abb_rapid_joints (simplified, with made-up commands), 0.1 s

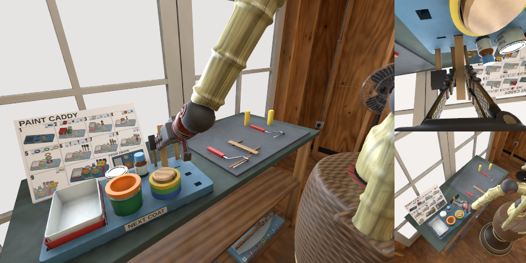R joints -63 -1 61 90 -114 38 154, 456 484 996, 78 28 -56, -27 96 10, 24. Torso joints 266. Base. Camera -153 516 1278, 89 -24 -38, -27 -96 -4
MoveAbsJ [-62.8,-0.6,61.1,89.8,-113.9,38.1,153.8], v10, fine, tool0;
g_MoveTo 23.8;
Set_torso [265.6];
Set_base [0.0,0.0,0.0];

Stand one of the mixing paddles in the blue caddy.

MoveAbsJ [-62.5,-0.4,61.4,89.5,-114.3,38.1,154.0], v20, fine, tool0;
g_MoveTo 0.0;
